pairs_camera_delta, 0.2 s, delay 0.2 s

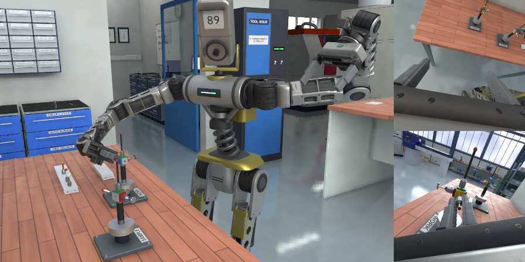R -280 90 1151, 70 15 -69, -61 -37 -70, 12. L 331 -129 900, -61 79 -9, -46 -26 85, 110. Base. Camera 486, -1 -97 -23

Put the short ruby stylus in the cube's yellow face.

R: position x=+9 y=+2 z=-9 rotation rx=-0.6 ry=+0.0 rz=+0.4 grip=-3 | L: position x=+0 y=+0 z=+0 | base forward=+0 left=+0 turn_left=+0.0
